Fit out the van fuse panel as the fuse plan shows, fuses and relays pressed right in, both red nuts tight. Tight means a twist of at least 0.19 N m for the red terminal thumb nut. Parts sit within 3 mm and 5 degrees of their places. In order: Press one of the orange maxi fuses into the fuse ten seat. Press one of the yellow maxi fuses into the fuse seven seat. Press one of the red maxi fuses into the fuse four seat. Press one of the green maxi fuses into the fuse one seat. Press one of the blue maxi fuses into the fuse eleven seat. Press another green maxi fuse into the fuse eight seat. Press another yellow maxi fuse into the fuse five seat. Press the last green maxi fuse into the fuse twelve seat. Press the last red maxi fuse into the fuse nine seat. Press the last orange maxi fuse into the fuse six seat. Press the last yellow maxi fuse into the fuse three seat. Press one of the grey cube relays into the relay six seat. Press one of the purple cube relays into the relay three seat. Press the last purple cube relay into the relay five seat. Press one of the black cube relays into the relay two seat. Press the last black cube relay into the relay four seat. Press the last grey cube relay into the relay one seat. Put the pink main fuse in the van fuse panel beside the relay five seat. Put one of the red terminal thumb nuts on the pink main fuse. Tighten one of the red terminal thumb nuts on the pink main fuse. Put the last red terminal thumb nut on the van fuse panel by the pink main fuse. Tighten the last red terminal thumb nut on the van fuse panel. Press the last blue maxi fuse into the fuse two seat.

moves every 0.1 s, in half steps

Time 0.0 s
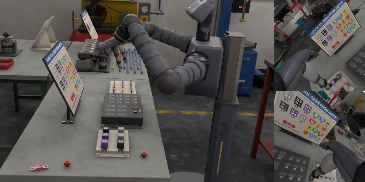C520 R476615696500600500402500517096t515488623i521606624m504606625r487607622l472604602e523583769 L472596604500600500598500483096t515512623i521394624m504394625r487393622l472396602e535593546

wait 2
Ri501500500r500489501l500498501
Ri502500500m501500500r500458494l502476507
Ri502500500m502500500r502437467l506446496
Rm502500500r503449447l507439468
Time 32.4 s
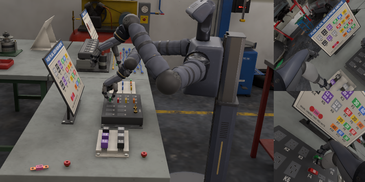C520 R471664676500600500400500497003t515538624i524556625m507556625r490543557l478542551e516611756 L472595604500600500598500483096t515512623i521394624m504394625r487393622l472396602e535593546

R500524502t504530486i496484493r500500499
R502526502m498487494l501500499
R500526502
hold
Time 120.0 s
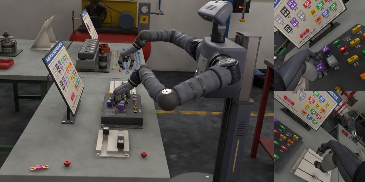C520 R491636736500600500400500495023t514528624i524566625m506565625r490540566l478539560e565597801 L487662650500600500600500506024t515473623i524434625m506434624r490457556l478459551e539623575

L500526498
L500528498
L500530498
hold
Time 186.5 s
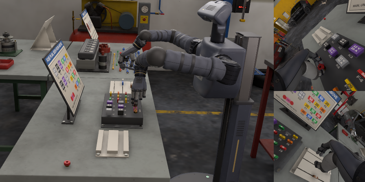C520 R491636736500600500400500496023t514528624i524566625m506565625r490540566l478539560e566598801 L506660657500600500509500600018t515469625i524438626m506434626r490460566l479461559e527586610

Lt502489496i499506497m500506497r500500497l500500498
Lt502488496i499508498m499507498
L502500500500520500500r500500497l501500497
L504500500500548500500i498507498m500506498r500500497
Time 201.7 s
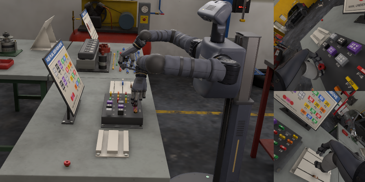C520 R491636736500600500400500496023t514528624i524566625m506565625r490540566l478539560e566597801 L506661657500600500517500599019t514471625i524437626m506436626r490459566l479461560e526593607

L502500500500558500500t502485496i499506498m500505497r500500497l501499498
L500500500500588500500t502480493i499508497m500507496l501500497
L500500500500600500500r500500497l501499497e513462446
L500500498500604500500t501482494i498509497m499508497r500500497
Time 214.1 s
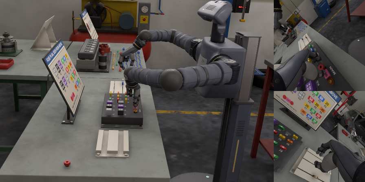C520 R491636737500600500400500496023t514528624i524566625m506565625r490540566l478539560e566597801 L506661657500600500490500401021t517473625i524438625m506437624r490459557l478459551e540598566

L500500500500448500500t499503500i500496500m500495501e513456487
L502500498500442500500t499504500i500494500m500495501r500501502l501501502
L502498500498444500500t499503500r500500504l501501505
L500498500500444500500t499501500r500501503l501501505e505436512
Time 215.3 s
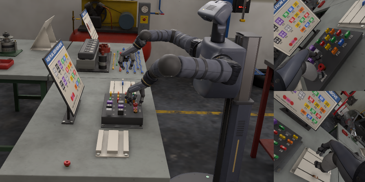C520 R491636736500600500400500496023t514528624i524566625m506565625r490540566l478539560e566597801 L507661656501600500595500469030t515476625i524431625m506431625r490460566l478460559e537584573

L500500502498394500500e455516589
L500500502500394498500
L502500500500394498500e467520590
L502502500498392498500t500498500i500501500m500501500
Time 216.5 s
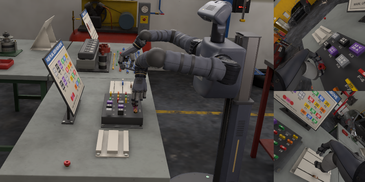C520 R491636737500600500400500496023t514528624i524566625m506565625r490540566l478539560e566598801 L507661657500600500509500600017t514469625i524437626m506437625r490460564l479460558e527587610

Lm500508497r500500497l501500497
L500498500502518500500t503482494i498510497m500509497r500500497
L500498498502544500500r500500497l501500498e505476487
L500498498500570500500t502483495r500500497l500500498
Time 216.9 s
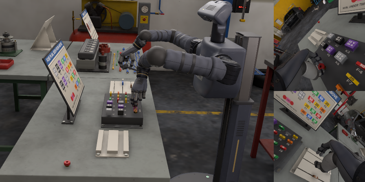C520 R491636736500600500400500496023t514528624i524566625m506565625r490540566l478539560e566597801 L507661657500600500531500595016t515469624i524437626m506438625r490460561l479460555e527585609

L500500500500590500500
L498500500500602500500r500499497l500500498
L498500500500604500500e518468436
L500500500502604500500t502482494l500499498
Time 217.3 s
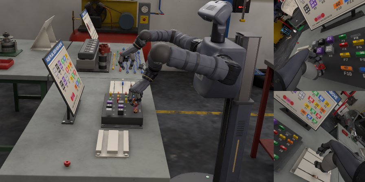C520 R491636736500600500400500496023t514528624i524566625m506565625r490540566l478539560e566598801 L507661656500600500588500548016t515469625i524438625m506438625r491460558l479460553e530579598

L500500500502606500500i499508497r499499498e530476417
L500500500500606500500
L500500502500606502500e537488414
L500500502502606500500r500498499l500499499
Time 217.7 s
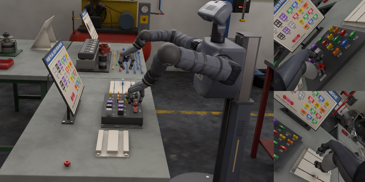C520 R491636736500600500400500496023t514528624i524566625m506565625r490540566l478539560e566598801 L507662656500600499596500471016t515469625i524438625m506438625r490459557l478459552e536575580

L500500502502604498500e537476448
L500498502502584500500
L500498502502550502500
L500498502502528500500
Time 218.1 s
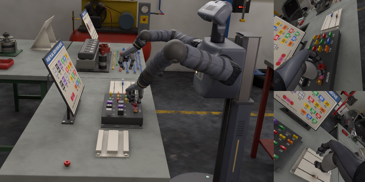C520 R491636737500600500400500496023t514528624i524566625m506565625r490540566l478539560e566598801 L507662656500600500568500427016t515469625i524438625m506438625r490457556l478458551e542570574

L500498504502522500500
L500498504500522500500e502470522
L502500504500522500500
L502500504500522500500
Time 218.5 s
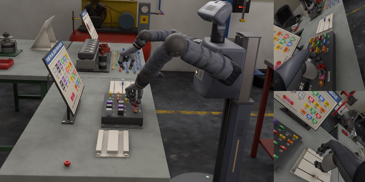C520 R491636736500600500400500496023t514528624i524566625m506565625r490540566l478539560e566598801 L507662656500600500555500417016t515469625i524438625m506438625r490457556l478458551e543564578

L502498502500522498500
L500498504500520500500e497490514
L500498504500520502500
L500498504502532500500e493606414
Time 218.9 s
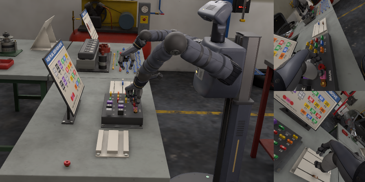C520 R491636737500600500400500496023t514528624i524566625m506565625r490540566l478539560e566597801 L507662656499600499541499409016t515470625i524439625m506439625r490457556l478458551e542563579

L500500502502546498500m499506498e495638412
L500498500500552498500e496634440
L502498502500554500500t501484495i499506498m500504498e495610470
L502500502500558500500t500494498i499503499m501502499
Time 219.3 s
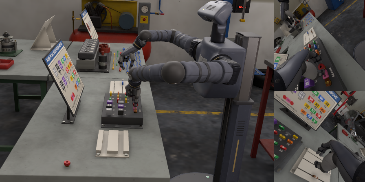C520 R491636736500600500400500496023t514528624i524566625m506565625r490540566l478539560e566597801 L506662656499600500503500400016t516470625i524438625m506439625r490457556l478458551e541589566

L502498502502558500500t500501500i500499500m501499500
L502498502502516498500t500502500i500498500m500498500
L502500500500468498500t499503500i500497500m500497500
L502500498498446500500t499503500i500496500m500496500e513444491
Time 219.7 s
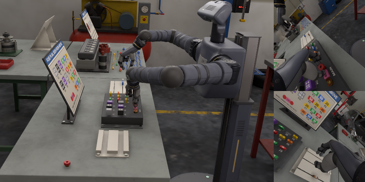C520 R491636737500600500400500496023t514528624i524566625m506565625r490540566l478539560e566598801 L506662657500600500502500400023t515474625i524436625m506436625r490457556l478458551e540594566

L502498500500446500500t499504500i500495500m500494500r500502503l500500502
L500498500500448500500t500502500r500502506l500501503e507428511
L500502500500448500500r500501504l501503504
L502500500500450500500r500500503l501502505e502442524
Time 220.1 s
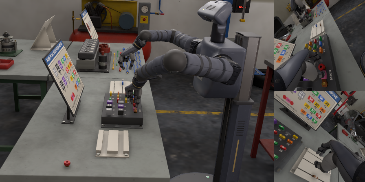C520 R491636737500600500400500496023t514528624i524566625m506565625r490540566l478539560e566597801 L506662656500600500540500409030t515476625i524431625m506431625r490459561l478460555e542578568

L504500500500452498500r500500502l500500503e502482504
L502500500500452498500i500499500l500500503
L498500500500452500500r500500502
L498500500500446500500r500500502
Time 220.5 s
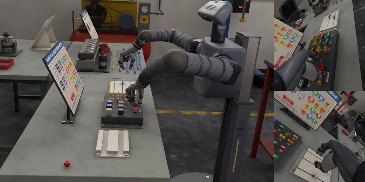C520 R491636736500600500400500496023t514528624i524566625m506565625r490540566l478539560e566597801 L507662656501600500566499425030t515476625i524431625m506431625r490459563l478461558e542578568

L500500500500426500500r500500502l501500501
L500500500500408502500r500500502e470526539
L498498502500400502500
L498498502500396500500e456514583
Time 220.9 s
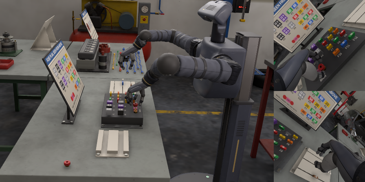C520 R491636736500600500400500496023t514528624i524566625m506565625r490540566l478539560e566597801 L506661657500600501599500489030t515476625i524430625m506431625r490459565l479461559e536584575

L500500502498394498500
L502502500498394498500e463516592
L502502500498394500500
L502500500498392498500t500494499i500504500m500505500e476528579
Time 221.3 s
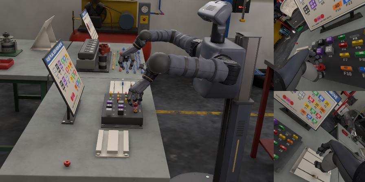C520 R491636737500600500400500496023t514528624i524566625m506565625r490540566l478539560e566598801 L506661657499600501578500563030t515476625i524431625m506431625r490459565l479461559e529588593

L502500500498392498500e482526576
L502502500498398498500t500494500i500504500m500505500e488520562
L502502502500414498500i500504500m500505500
L500500502500442498500t500502500i500504500m500505500
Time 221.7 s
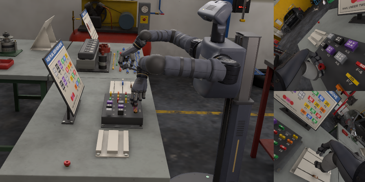C520 R491636737500600500400500496023t514528624i524566625m506565625r490540566l478539560e566597801 L506661657500600500524500597020t515471625i524435625m506436626r490459565l479461559e526593606

L500500500500494498500i500504501m500500499
L502500500500544500500t500495499i499500500m500503499
L502500500500580500500t501488498i499503499m500505498r500500498l500500499e507466467
L500500500500598500500t502482495i498506497m499508497r500500497l500500497
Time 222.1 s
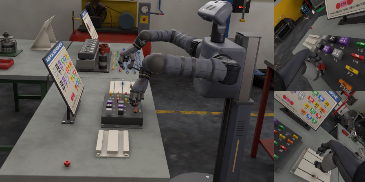C520 R491636737500600500400500496023t514528624i524566625m506565625r490540566l478539560e566597801 L507661657500600500546500589018t515470624i524436626m506437625r490459565l479461559e527591604

L500500500500606500500t501483495i499508497m499509496
L498500500502606500500t501483495i499508497m500509496r500500497l501500497e521470430
L498500500502606500500r500500497
L500498500500606502500l501499498e533480414
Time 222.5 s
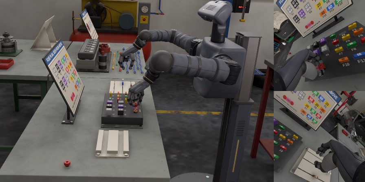C520 R491636736500600500400500496023t514528624i524566625m506565625r490540566l478539560e566597801 L507662656501600500598499520016t515469624i524438625m506438625r490459561l479461555e531585588

L500498500500604502500i499507498r500500497l500500498e539482414
L498500502502604500500
L498500502502602500500r500499497l500500498e541484431
L500500502502596500500
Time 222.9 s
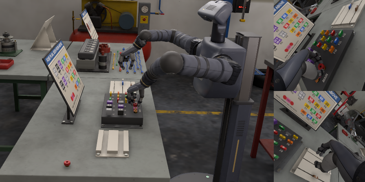C520 R491636736500600500400500496023t514528624i524566625m506565625r490540566l478539560e566597801 L507662656500600499584499446016t515469624i524438625m507438625r490459558l479460553e539581571

L500500502502576500500
L500498502502556500500r499499499l500499499
L500498502500548500500
L500500502500544500500
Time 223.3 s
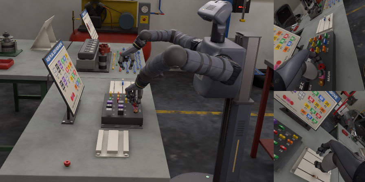C520 R491636736500600500400500496023t514528624i524566625m506565625r490540566l478539560e566597801 L507662656500600499554499416016t516469624i524438625m507438625r490458557l478459552e542574570

L500498502502544500500e500506498
L500498504500548502500t500482494r500499499l500499499e499558472
L500500504500550500500e496594464
L500500502502552500500e495598474
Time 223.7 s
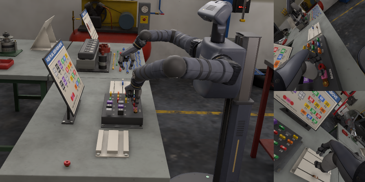C520 R491636736500600500400500496023t514528624i524566625m506565625r490540566l478539560e566598801 L506662656500600499522499402016t517469624i524438625m506439625r490457556l478458551e542584566

L502498502502554500500t499486496i499505499m500505498e493590491
L502498502500558500500t499495499i500502500m500502500
L502500502500554500500t499501500i500500499m500499500
L502500502500512500500t498502500i500499500m500498500
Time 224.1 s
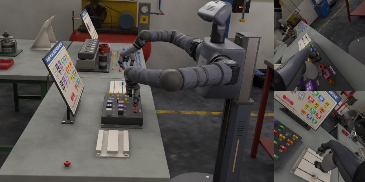C520 R491636737500600500400500496023t514528624i524566625m506565625r490540566l478539560e566598801 L506662657500600500486500401019t519472625i524437625m506439625r490457556l478458551e540598566

L502500500500466498500t497503500i500497500m500496500
L502500500500446498500t497503500i500495500m500495500e513452487
L500500498500442500500t497504499i500496500m500494500r500502504l500500503
L500500500498442500500t498503499i500497500r500501504l500501503
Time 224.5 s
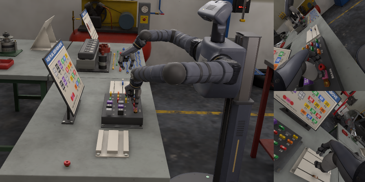C520 R491636737500600500400500496023t514528624i524566625m506565625r490540566l478539560e566597801 L506662656500600500525500403028t516475624i524432625m506432625r490458558l478458552e542590564

L502500500500444500500r500502507l501502506
L502500500500446500500t499500500i500499500l501501503e504484500
L502500500500446500500t500499500r500500504e501528492
L502500500500442500500i500501500m500501500r500500504l500501503e499560486
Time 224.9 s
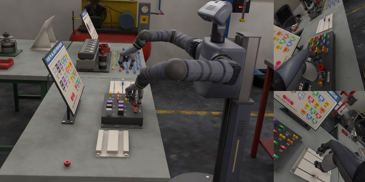C520 R491636737500600500400500496023t514528624i524566625m506565625r490540566l478539560e566598801 L507662657500600500561500421030t515476624i524431625m506431625r490459564l479460556e543586564

L500500500500428500500t500495500i500504500m500504500r500500503e492578497
L498502498500410500500
L498500500500412500500i500504500m500504500
L498498502498426502500t500497500i500504500m500504500
